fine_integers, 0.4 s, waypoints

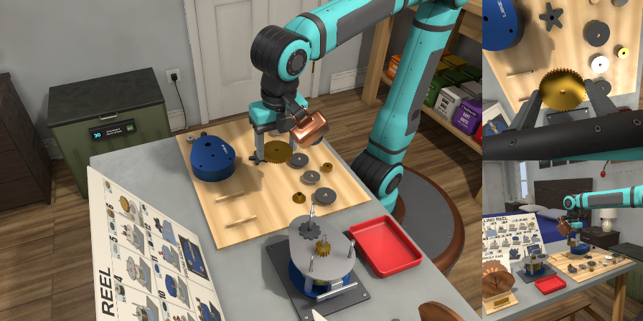R 488 138 985, 0 -1 -100, -100 -2 0, 68. Camera 750 708 1510, -22 -71 -66, -94 34 -4
48767,13751,98531,22367,-21979,73,6760

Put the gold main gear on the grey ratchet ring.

50310,29702,104014,22795,-21602,-38,5867
